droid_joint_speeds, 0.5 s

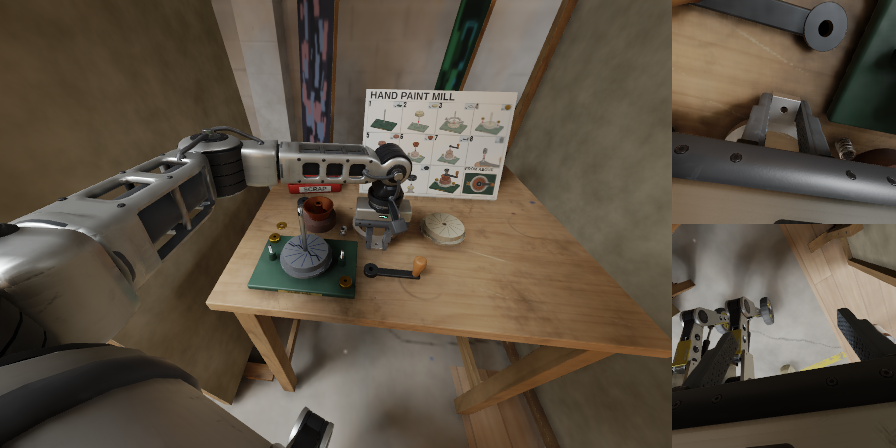R joints 17 131 -22 131 121 -66 20, 269 -380 155, 0 0 -100, 0 -100 0, 110. L joints 82 26 -91 83 -96 85 -103, 493 102 12, 0 0 -100, -32 95 0, 28. Torso joints 373. Base. Head 25 42. Camera 116 35 413, 67 31 -67, 42 -91 0

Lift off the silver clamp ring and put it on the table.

[0.00, 0.00, 0.00, 0.00, 0.00, 0.00, 0.00, 0.00, 0.00, 0.00, 0.00, 0.00, 0.01, 0.00, -0.01, 0.60, 0.000, 0.000, 0.000, 0.000, 0.00, 0.00]
